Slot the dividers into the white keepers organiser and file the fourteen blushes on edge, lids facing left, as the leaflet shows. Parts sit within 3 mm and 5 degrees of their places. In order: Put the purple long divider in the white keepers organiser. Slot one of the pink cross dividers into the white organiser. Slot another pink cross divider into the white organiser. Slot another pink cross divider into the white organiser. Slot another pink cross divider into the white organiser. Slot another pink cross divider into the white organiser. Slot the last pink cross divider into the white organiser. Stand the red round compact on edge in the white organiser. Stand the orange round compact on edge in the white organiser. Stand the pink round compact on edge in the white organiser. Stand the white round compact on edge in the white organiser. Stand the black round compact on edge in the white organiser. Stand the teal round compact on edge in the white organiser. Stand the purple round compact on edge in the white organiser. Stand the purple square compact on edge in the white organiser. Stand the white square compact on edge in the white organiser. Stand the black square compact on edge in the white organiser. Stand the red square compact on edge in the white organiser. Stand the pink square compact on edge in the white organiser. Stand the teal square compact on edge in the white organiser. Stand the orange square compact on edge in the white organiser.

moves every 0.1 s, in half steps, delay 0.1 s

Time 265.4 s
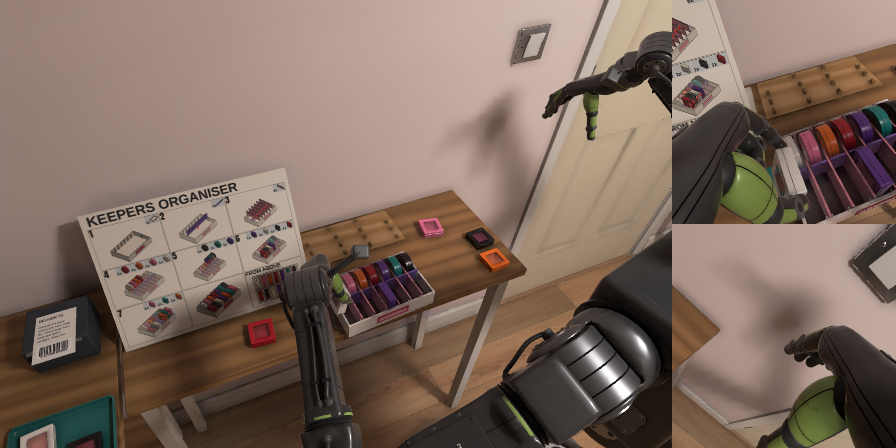C543 R632635479500600499445501583096t515488623i521606624m504606625r487607622l472604602e705634448 L501679395545587521542500409032t515485624i515422625m507455563r490457556l478458551e506657291

L562500516512498469500
L551514513509500475500
L529524506506500485500
L510530501
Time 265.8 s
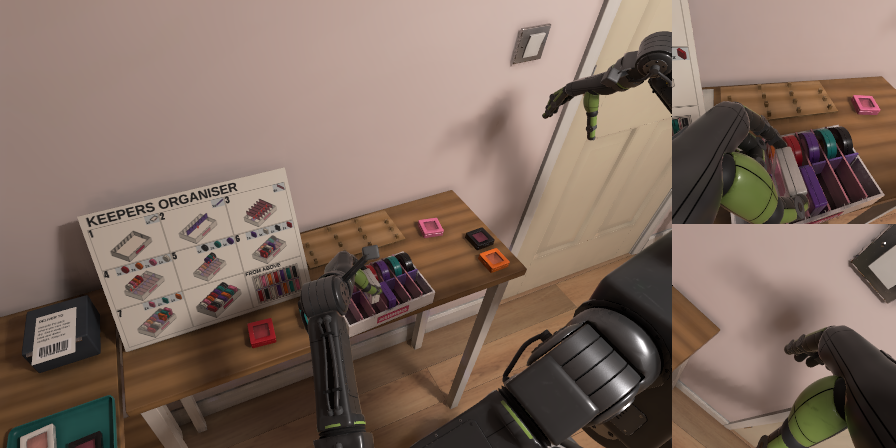C543 R632635479500600499445501583096t515488623i521606624m504606625r487607622l472604602e705634448 L516678399563572529543499410032t515485624i515422625m507455563r490457556l478458551e509664291

L502520498
hold
L500498498
hold
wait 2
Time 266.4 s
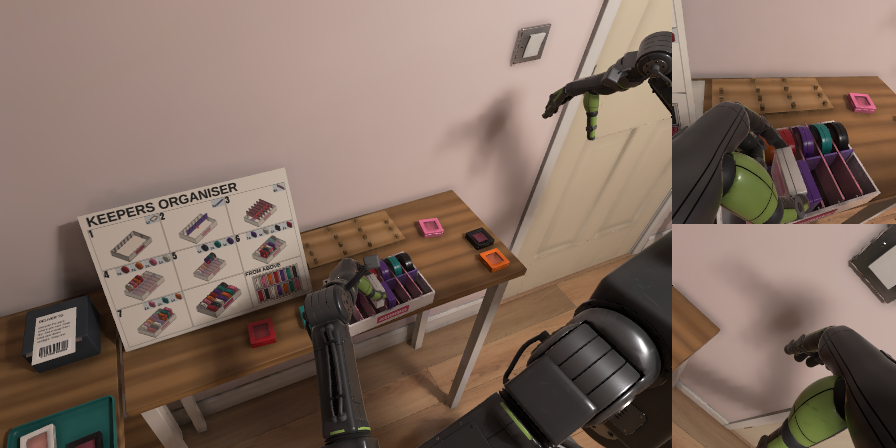C543 R632635479500600499445501583096t515488623i521606624m504606625r487607622l472604602e705634448 L517683400564571530543499410032t515485624i515422625m507455563r490457556l478458551e511666290

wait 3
L500504500
L500510500502498502500
L502522500
L502532500
L500538500
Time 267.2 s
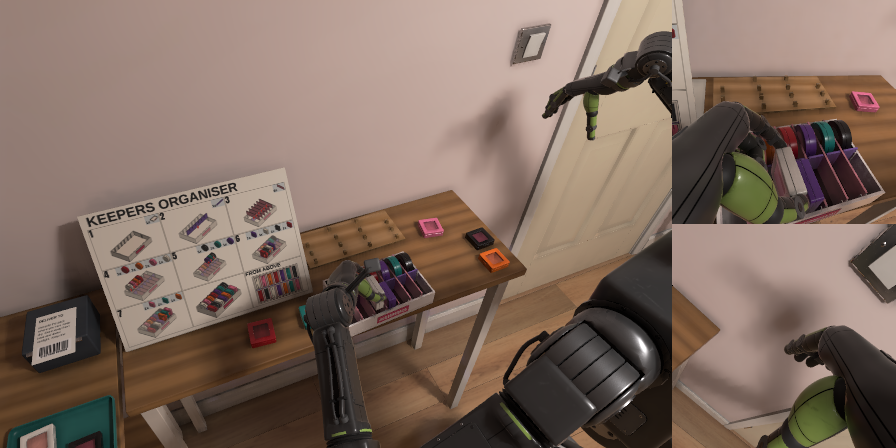C543 R632635479500600499445501583096t515488623i521606624m504606625r487607622l472604602e705634448 L517685400563571531544500410032t515485624i515422625m507455563r490457556l478458551e512667290

L500536498
L502526498
L500512498t502485498
L500504498
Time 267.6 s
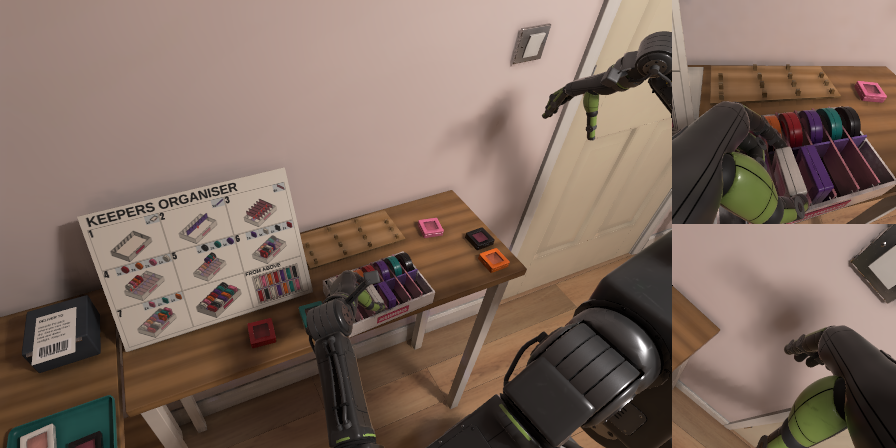C543 R632635479500600499445501583096t515488623i521606624m504606625r487607622l472604602e705634448 L517693400563571531544500410032t515485624i515422625m507455563r490457556l478458551e514670290

hold
hold
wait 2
Lt501491499i501509499
Lt500498500i500502500
